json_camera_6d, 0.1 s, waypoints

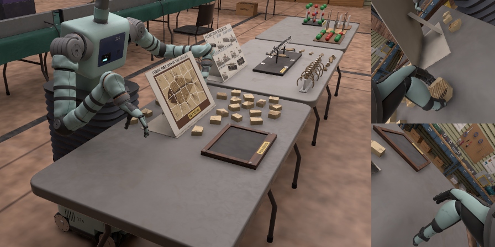R -188 26 1463, -2 90 44, 84 25 -48, 81, tips 13 -10 103, 18 89 104, 3 90 105. L 97 -198 2103, -2 90 44, 5 -44 90, 42, tips 13 -11 104, 17 -65 106, 3 -66 106. Base. Camera 771, 2 -90 -44
{"right": {"position": [-0.188, 0.026, 1.463], "rotation": [0.537, -0.358, 0.764, 0.844, 0.248, -0.476], "gripper": 0.081, "thumb": [0.013, -0.010, 0.103], "index": [0.018, 0.089, 0.104], "middle": [0.003, 0.090, 0.105]}, "left": {"position": [0.097, -0.198, 2.103], "rotation": [-0.999, -0.038, 0.036, 0.049, -0.436, 0.899], "gripper": 0.042, "thumb": [0.013, -0.011, 0.104], "index": [0.017, -0.065, 0.106], "middle": [0.003, -0.066, 0.106]}, "base": [0.000, 0.000, 0.000]}

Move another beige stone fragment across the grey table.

{"right": {"position": [-0.188, 0.026, 1.462], "rotation": [0.529, -0.364, 0.767, 0.849, 0.243, -0.470], "gripper": 0.081, "thumb": [0.013, -0.010, 0.103], "index": [0.018, 0.089, 0.104], "middle": [0.003, 0.090, 0.105]}, "left": {"position": [0.111, -0.223, 2.093], "rotation": [-0.983, 0.062, -0.172, -0.182, -0.434, 0.883], "gripper": 0.027, "thumb": [0.014, -0.030, 0.101], "index": [0.017, -0.054, 0.104], "middle": [0.003, -0.059, 0.104]}, "base": [0.000, 0.000, 0.001]}
